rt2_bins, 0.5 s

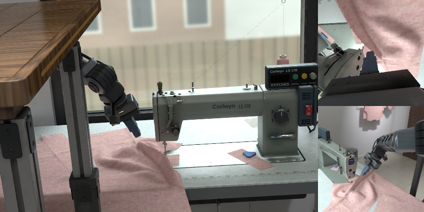R 627 -331 109, 31 -37 -88, -2 92 -39, 0. Camera -919 -443 693, 95 2 -31, 0 -100 -6

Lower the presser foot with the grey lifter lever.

0 180 133 128 79 167 89 255
